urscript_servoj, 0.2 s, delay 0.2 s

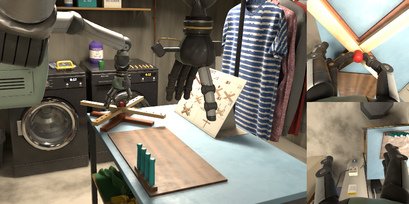R joints -14 133 24 125 -67 36 57, 415 -336 379, 0 0 -100, 0 100 0, 126, tips 0 -75 145, 23 74 147, 0 74 147, -23 74 147. L joints 90 58 -121 53 -67 19 -90, 525 602 88, -3 -2 -100, 100 1 -3, 19, tips 0 19 144, 23 -78 145, 0 -17 146, -23 -77 145. Torso joints 799. Base. Camera 82 -922 580, 36 89 -29, 93 -37 2
servoj([-0.2433, 2.3241, 0.4260, 2.1788, -1.1640, 0.6264, 1.0016]) # right
rq_move(0) # right
set_thumb([0.000, -0.075, 0.145]) # right
set_index([0.023, 0.074, 0.147]) # right
set_middle([0.000, 0.074, 0.147]) # right
set_ring([-0.023, 0.074, 0.147]) # right
servoj([1.5777, 1.0056, -2.1044, 0.9309, -1.1686, 0.3287, -1.5776]) # left
rq_move(217) # left
set_thumb([0.000, 0.019, 0.144]) # left
set_index([0.023, -0.078, 0.145]) # left
set_middle([0.000, -0.017, 0.146]) # left
set_ring([-0.023, -0.077, 0.145]) # left
set_torso([0.799])
set_base([0.000, 0.000, 0.0000])

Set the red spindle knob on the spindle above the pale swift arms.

servoj([1.5777, 1.0071, -2.1044, 0.9321, -1.1678, 0.3275, -1.5778]) # left
rq_move(213) # left
set_thumb([0.000, 0.020, 0.144]) # left
set_middle([0.000, -0.018, 0.146]) # left
set_base([0.000, 0.000, -0.0003])
